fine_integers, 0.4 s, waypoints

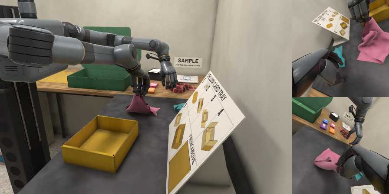R 511 41 135, -1 0 -100, 42 91 0, 0, tips 17 42 121, 24 57 124, 6 56 124, -13 52 121. L 629 263 110, 0 0 -100, -53 85 0, 34, tips 17 -21 124, 26 -72 125, 6 -72 124, -15 -73 121. Base. Camera 680 -813 444, -14 92 -35, 99 16 1
51144,4109,13538,-6719,-30568,13,0,1733,4169,12145,2440,5693,12390,560,5564,12367,-1302,5214,12106,62855,26278,11049,8648,-30169,-4,3447,1674,-2134,12370,2584,-7235,12455,560,-7228,12446,-1488,-7264,12119,0,0,0

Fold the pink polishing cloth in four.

51141,4107,13533,-6722,-30564,26,12,1818,4636,12014,2441,5208,12210,560,5392,12288,-1311,5205,12107,62694,25844,11001,8912,-30094,-5,3499,1681,-2063,12350,2576,-7242,12453,560,-7262,12449,-1439,-7236,12049,-5,0,3
